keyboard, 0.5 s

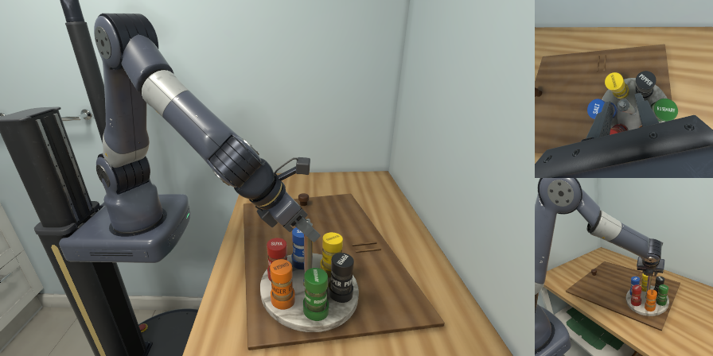R 62 370 523, 57 79 20, 34 -1 -94, 40. Base. Camera 556, -3 43 90, 100 6 0

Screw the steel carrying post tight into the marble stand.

> d1 f4 k8 j23
